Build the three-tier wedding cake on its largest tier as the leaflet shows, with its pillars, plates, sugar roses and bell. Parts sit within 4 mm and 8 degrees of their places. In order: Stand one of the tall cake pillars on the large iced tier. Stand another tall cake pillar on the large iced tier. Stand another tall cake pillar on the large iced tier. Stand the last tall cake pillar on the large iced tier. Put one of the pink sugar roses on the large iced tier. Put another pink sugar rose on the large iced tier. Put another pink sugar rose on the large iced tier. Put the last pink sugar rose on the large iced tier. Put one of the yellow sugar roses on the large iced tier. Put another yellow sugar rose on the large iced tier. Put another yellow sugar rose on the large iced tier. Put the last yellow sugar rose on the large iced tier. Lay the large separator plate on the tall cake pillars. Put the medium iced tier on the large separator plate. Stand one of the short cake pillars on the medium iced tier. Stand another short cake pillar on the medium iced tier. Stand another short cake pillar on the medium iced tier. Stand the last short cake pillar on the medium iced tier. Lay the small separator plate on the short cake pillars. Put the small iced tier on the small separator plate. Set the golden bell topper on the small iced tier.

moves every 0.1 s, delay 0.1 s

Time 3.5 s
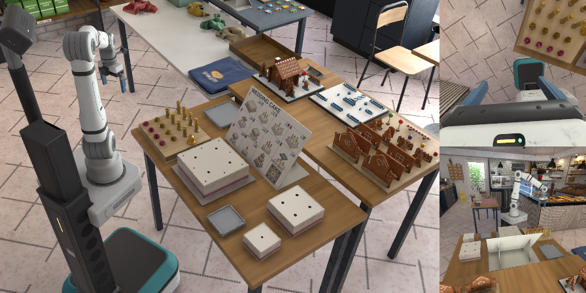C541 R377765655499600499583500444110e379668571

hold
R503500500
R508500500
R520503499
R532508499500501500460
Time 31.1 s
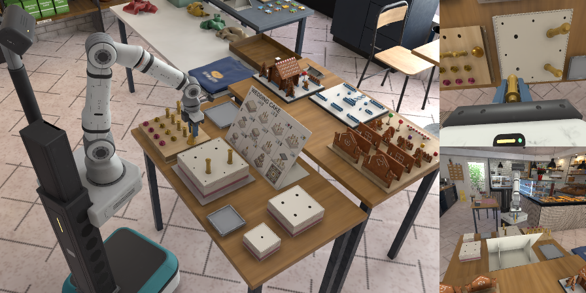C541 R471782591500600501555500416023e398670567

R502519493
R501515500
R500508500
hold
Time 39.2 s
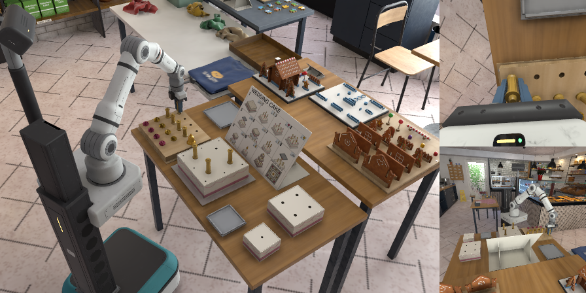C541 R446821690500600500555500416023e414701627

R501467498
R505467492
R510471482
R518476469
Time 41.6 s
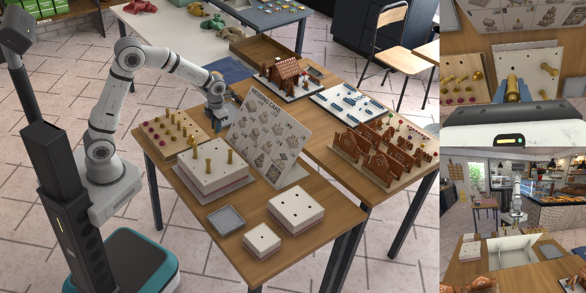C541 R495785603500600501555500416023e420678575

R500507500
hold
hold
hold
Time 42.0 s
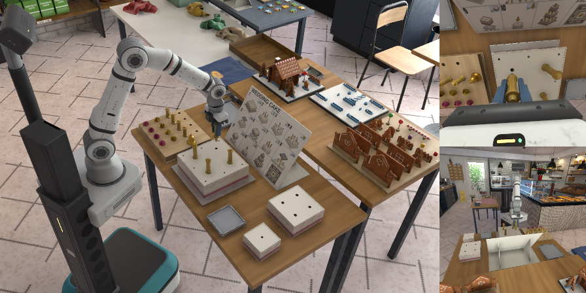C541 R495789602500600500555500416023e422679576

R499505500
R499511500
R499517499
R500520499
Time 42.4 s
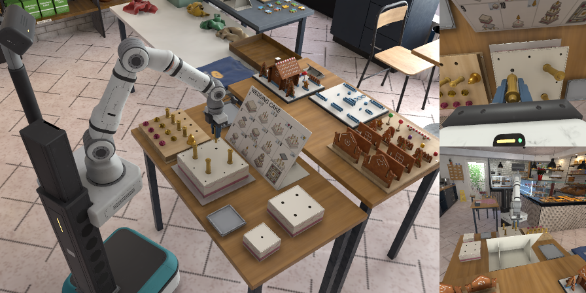C541 R495792602500600500555500416023e423679576

R499520499
R499518500
R499518500
R500518500
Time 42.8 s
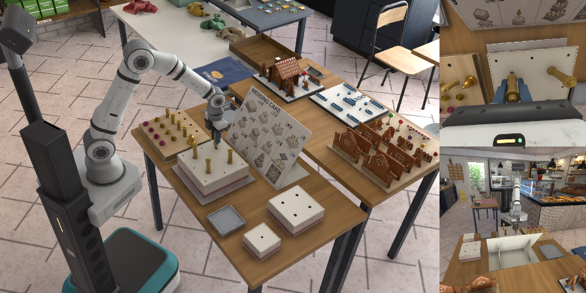C541 R495800602500600500555500416023e427681578

R500517501
R500513501
R499507500
hold
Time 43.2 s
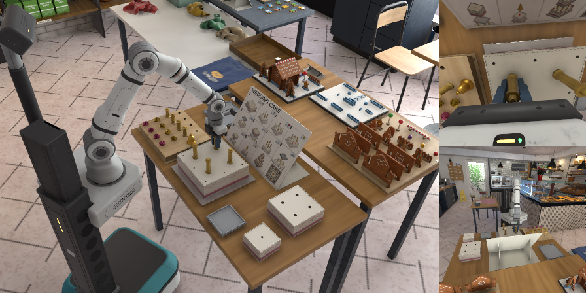C541 R495806602500600500555500416023e431684579

hold
hold
R500500501500500500515
hold
hold
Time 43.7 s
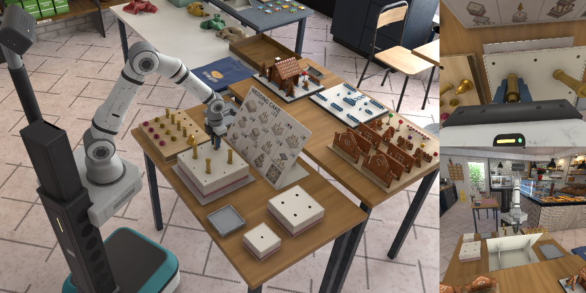C541 R495806602500600500555500416024e431684579

hold
R500496499
R500490500
R500479500
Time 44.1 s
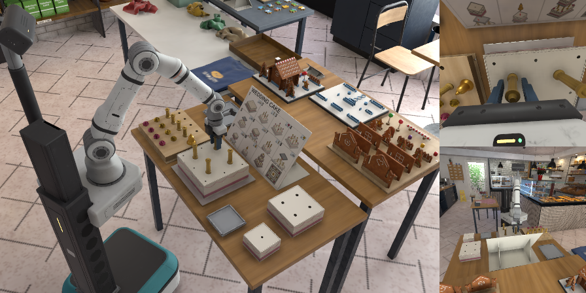C541 R495806602500600500555500416038e431684579

R500466500
R497456500500501500500
R493453502500502500500
R482461506500503501500
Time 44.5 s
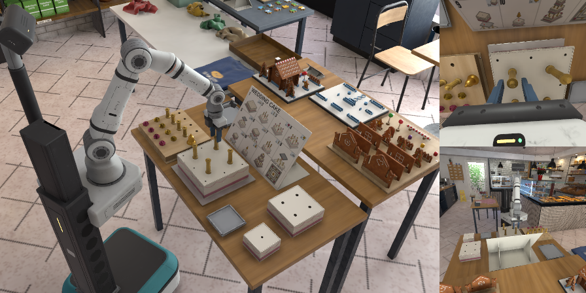C541 R494793602501600500554500416038e424679577

R468473512500504501500
R456487516500505500506
R450497518500505500500
R448504518500504500500
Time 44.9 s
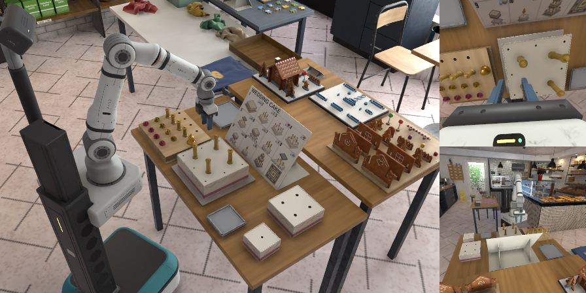C541 R482781607500600500550500413038e410674574

R449508519500504501500
R448511519500505501500
R449514518501505501500
R451518517501505500500
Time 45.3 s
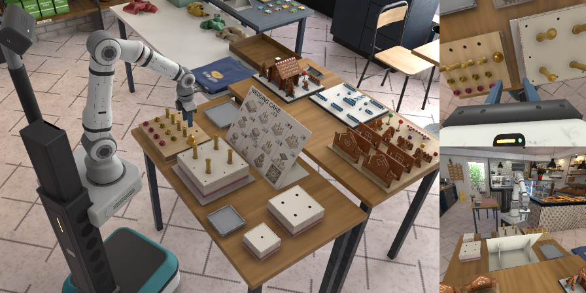C541 R461784615500600499544499410044e398670573

R452522517500505500500
R456528517500505501500
R460534515501505501500
R468541511501504501500
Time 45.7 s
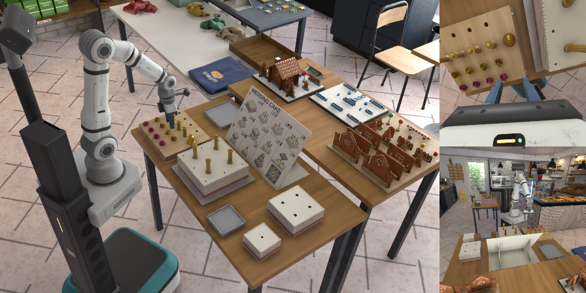C541 R441793622501600499537499407044e393670575

R477546508501503501500
R487545505501503501500
R494537502
R498524500
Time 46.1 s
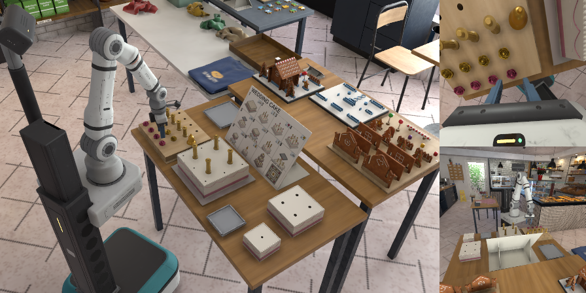C541 R431811626500600500532500405044e400674587

R500512500
R500504500
R500501500
R500500500
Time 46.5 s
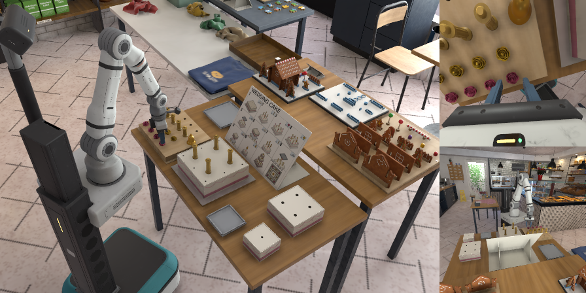C541 R430818626500600500531500405044e404676592

hold
hold
R501503500
R501507501
R501513501
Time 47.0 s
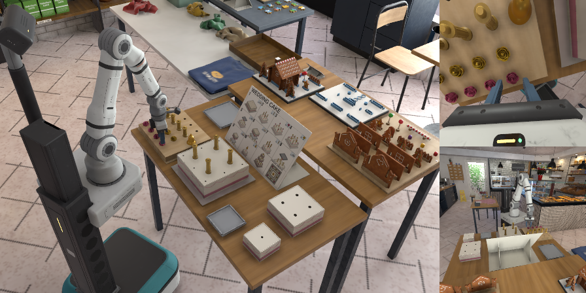C541 R431818626500600500531500405044e405677593

R500516500
R500514500
R500509500
R500504500
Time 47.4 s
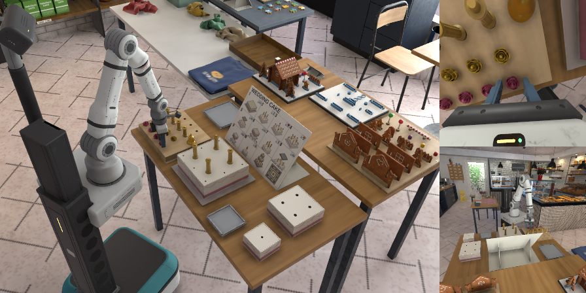C541 R431824626500600500531500405044e409680598

hold
R500500500
R500500500500500500493
hold
hold
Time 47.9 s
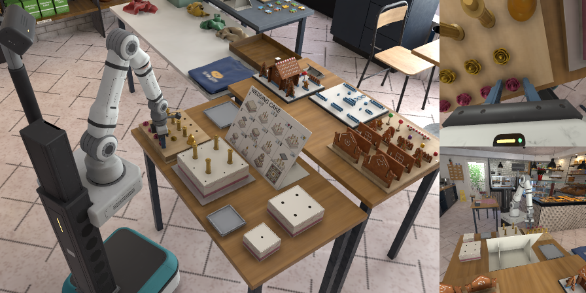C541 R431825626500600500531500405044e410680599

R500500500500500500493
R500500500500500500493
R500500500500500500493
R500499500500500500493
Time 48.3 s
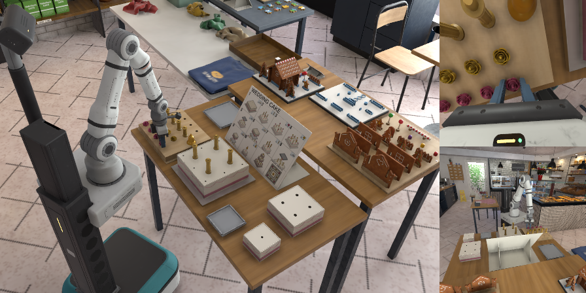C541 R431825626500600500531500405030e410680599

hold
R500500500500500500493
hold
hold
hold
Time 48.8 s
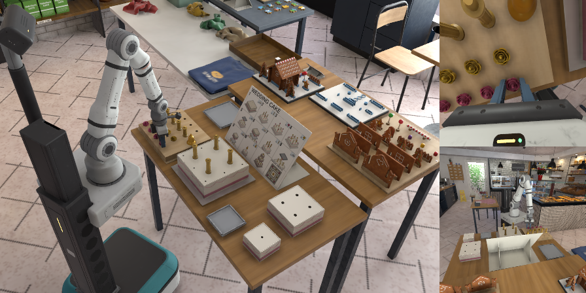C541 R431825626500600500531500405029e410680599

R500494500
R500486500
R500474499
R502466498
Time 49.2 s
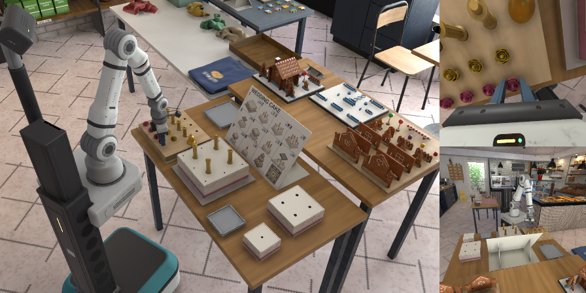C541 R431822626500600500531500405029e408679597

R510461494
R520462489
R531466484
R538471481499500499500
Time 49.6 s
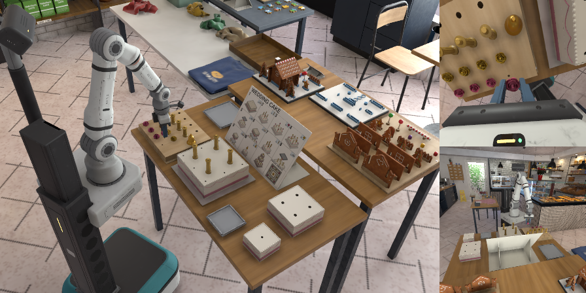C541 R436806623499600501531501405029e400673583

R543476479
R544479478
R545482477
R545483476
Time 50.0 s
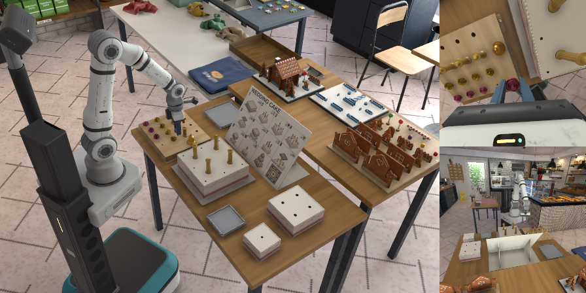C541 R454796614500600501531501405029e400671576

R546485476
R546486476
R547487476499501500500
R547488476
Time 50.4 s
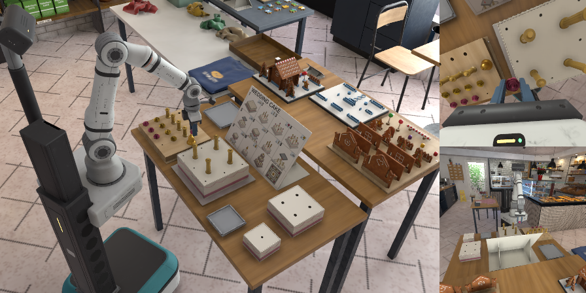C541 R473789604500600501531501405029e406672573

R547489476
R547489476
R546488476
R546489476
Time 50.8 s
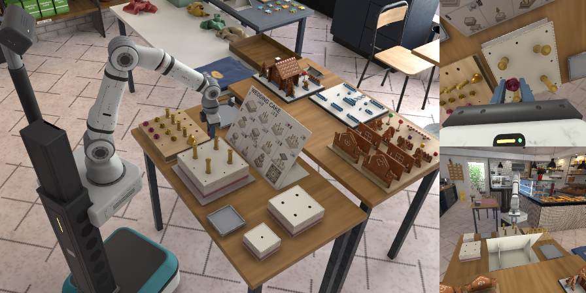C541 R492784594499600500531501405029e416675572

R547491476
R547493475
R545501476
R542511478
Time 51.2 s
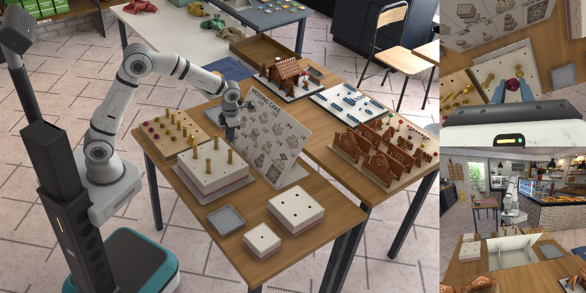C541 R512780583499600501531501405029e428681569

R532525484
R521534489
R509534495
R503528498
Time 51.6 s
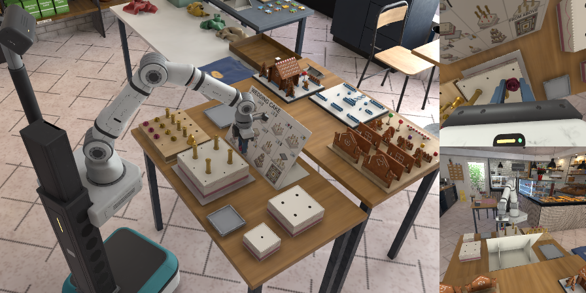C541 R523791577499600500531501405029e441689568

R500517500
R500507501
R499502501
R499501500
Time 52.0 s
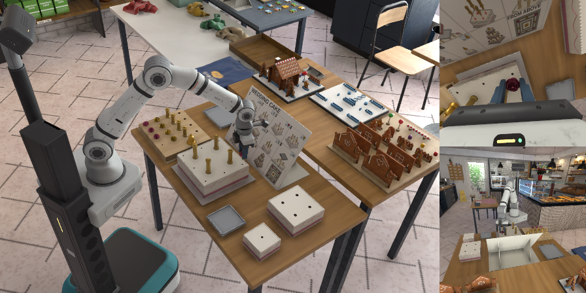C541 R524798577500600500531500405029e444692568

hold
hold
R500504500
R500510500
R499515500
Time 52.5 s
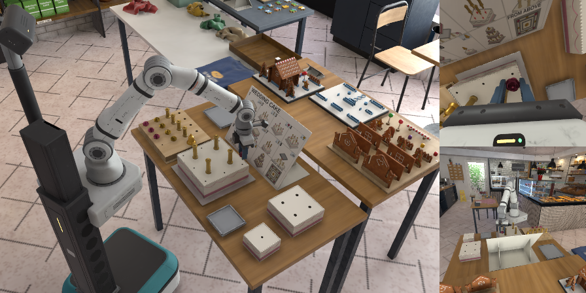C541 R524798577500600500531500405029e444692568

R499517500
R500517500
R500517500
R499516500
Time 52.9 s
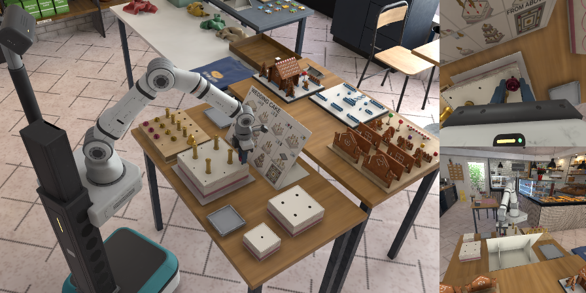C541 R524805577500600500531500405029e447694568

R499513500
R499507500
R499503500
hold
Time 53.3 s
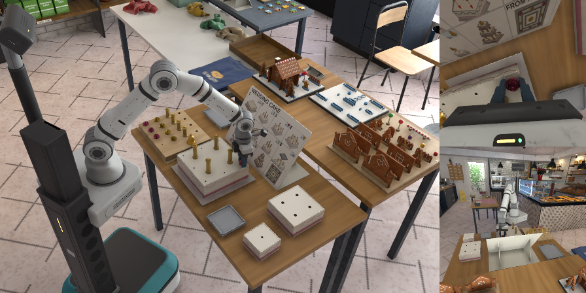C541 R524810577500600500531500405029e449696568

hold
R499502500500500500515
hold
hold
hold
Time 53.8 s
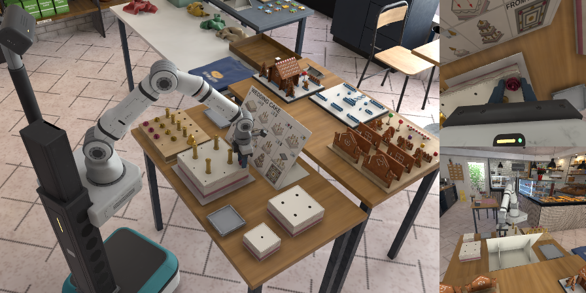C541 R523811577500600500531500405039e449696568

hold
hold
R500496499
R500490499
R500478500
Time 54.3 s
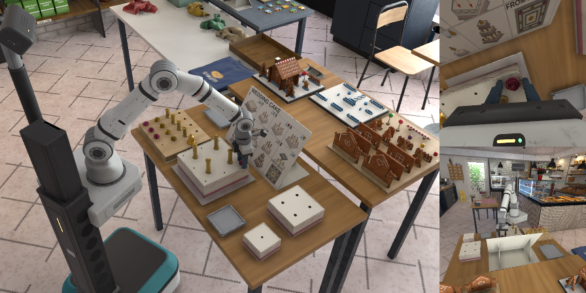C541 R523810577500600500531500405044e449696568

R500465501
R497454502
R491449505
R481455511
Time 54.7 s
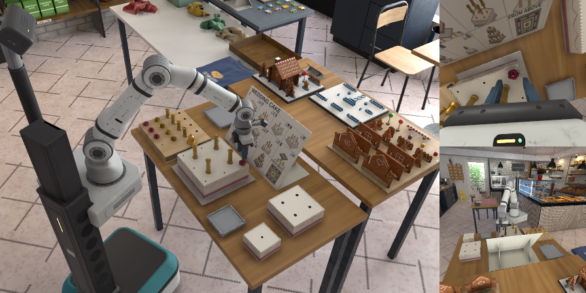C541 R523795577500600500531500405044e443691568

R469467518
R460484524
R456498527
R454508528500498501500
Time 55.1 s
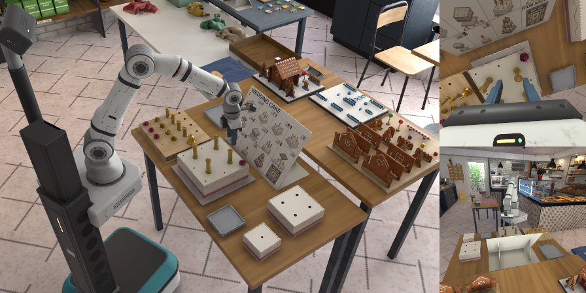C541 R509783586501600500531500405044e430682570

R453512528500495501500
R453514528500492501500
R454514528500491500500
R454514528500491500500
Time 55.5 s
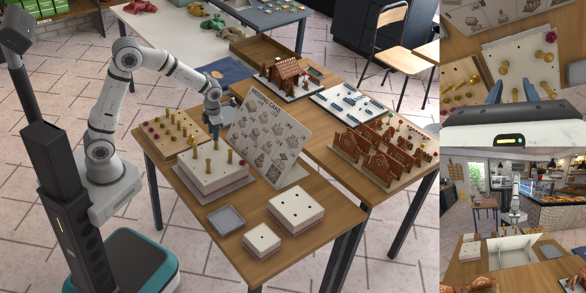C541 R490788598500600500538500408044e419677573

R453514528501491500500
R453514527501491501500
R454515527500490501500
R455515528500489501500
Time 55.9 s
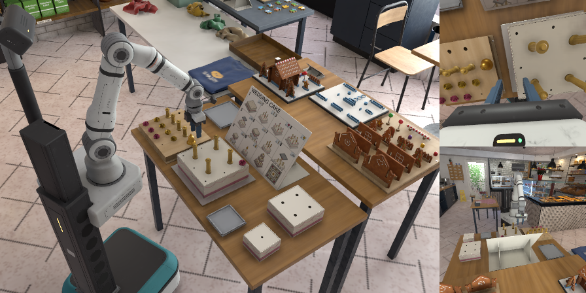C541 R470794609500600500550500413044e410674576

R454515528501488501500
R454514527501487500500
R454515527500486500500
R454515528500487501500
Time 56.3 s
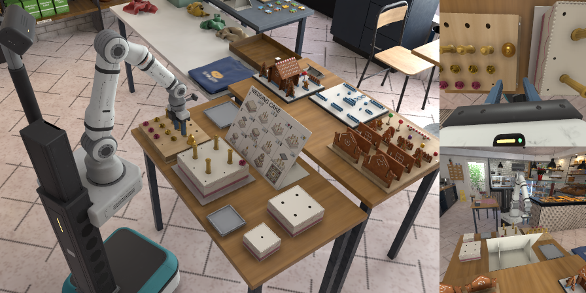C541 R451801621501600500565499424044e404673580

R454516528501491501500
R455517528501495501500
R457517527501497501500
R463517523
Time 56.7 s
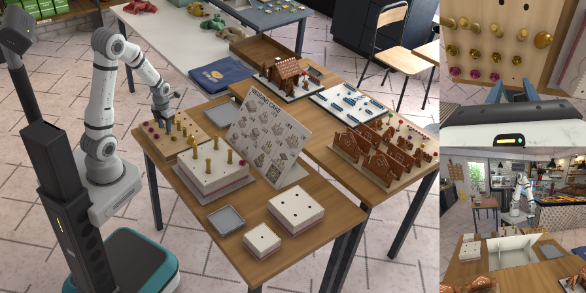C541 R432808632500600499573499432044e400674587

R473515516501499500500
R484515509
R494517505
R499515502500500501500
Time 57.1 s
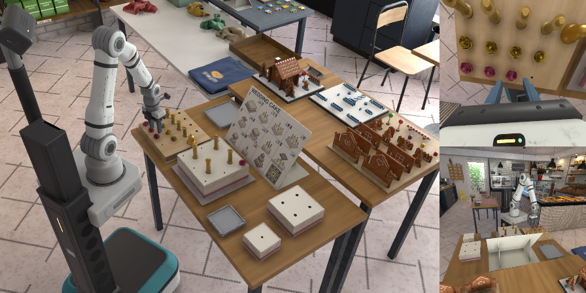C541 R422814638501600500574499433044e398676595

R500509500
R500504500
hold
hold
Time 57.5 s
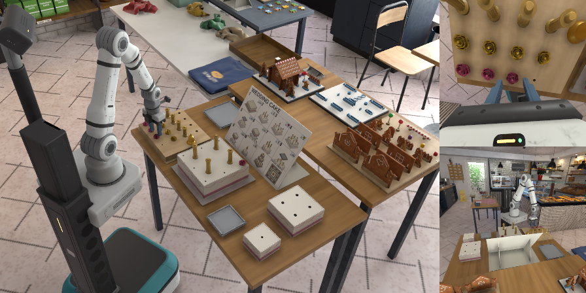C541 R422818639500600500574500433044e401678599

hold
hold
R501503500
R501507500
R500512501
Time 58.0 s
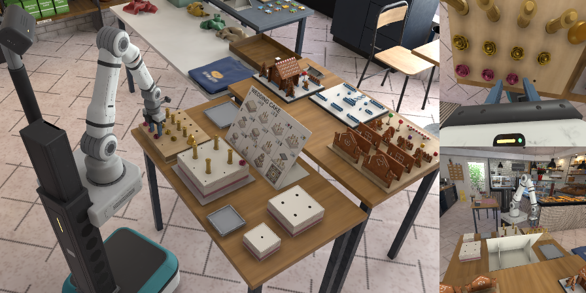C541 R423819639500600500574500433044e401678599

R500516501
R500514500
R500510500
hold
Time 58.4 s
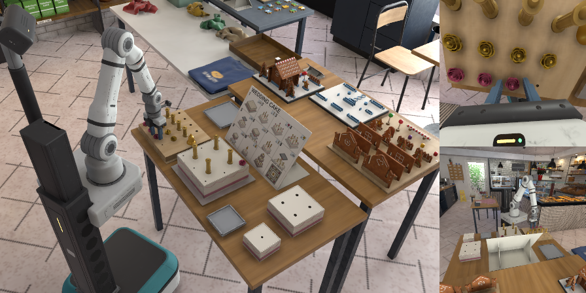C541 R423825639500600500574500433044e404681604

R500501500
hold
R500500499500500500493
R500500500
R500500500500500500493
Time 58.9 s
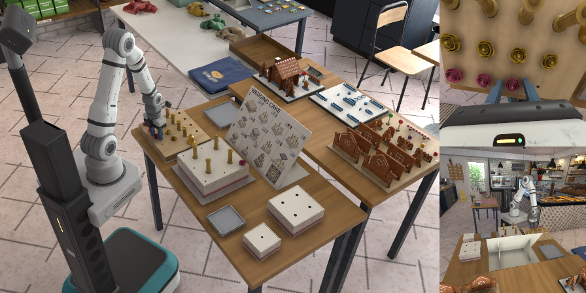C541 R423825639500600500574500433041e404682605

R500500500500500500493
R500500500500500500493
R500500500500500500493
hold
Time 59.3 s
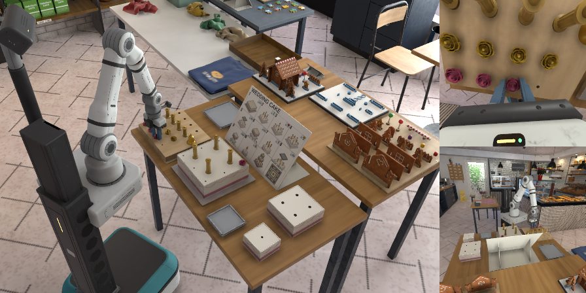C541 R423825639500600500574500433029e404682605

R500500500500500500493
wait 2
R500493500
R500485500
R500474499
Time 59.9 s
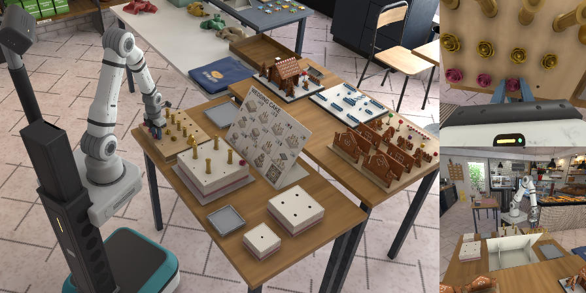C541 R423825639500600500574500433029e404681605

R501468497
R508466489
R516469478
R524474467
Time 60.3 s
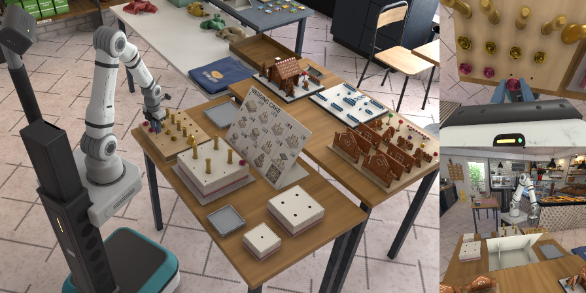C541 R424812637500600500574500433029e399675593

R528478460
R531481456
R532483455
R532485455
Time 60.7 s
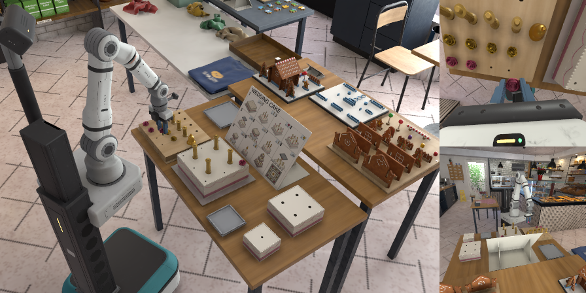C541 R435802622499600501574501433030e396671578

R532487455
R532488454
R533488454
R533489454498500499500
